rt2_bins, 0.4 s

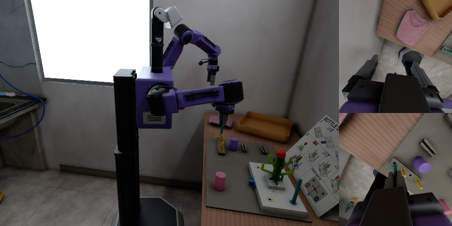R 440 44 130, 0 0 -100, 62 -78 0, 11. L 428 402 291, 0 0 -100, 0 -100 0, 94. Base. Camera 71 -1102 639, 4 93 -37, 100 -3 3

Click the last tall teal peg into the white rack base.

0 161 72 168 128 127 113 254 128 128 128 128 128 128 0 128 128 128
